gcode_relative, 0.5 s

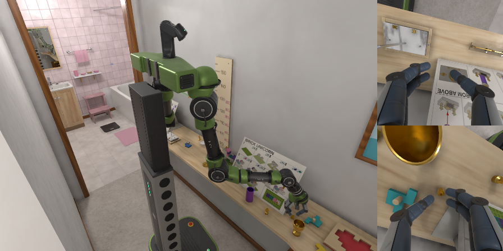R 441 -535 908, -1 0 -100, -60 80 0, 21, tips 0 -20 145, 12 19 147, -12 19 147. L 262 738 1023, 0 0 -100, -25 97 0, 37, tips 0 28 146, 12 -27 147, -12 -27 146. Base. Camera -403 -953 1893, 42 77 -47, 86 -50 -5

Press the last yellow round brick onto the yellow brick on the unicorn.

T1 G91 G1 X0.0 Y-0.3 Z-14.2 A0.0 B0.2 C-0.5 S21.6
T2 G91 G1 X0.0 Y0.0 Z0.0 A0.0 B0.0 C0.0 S37.5
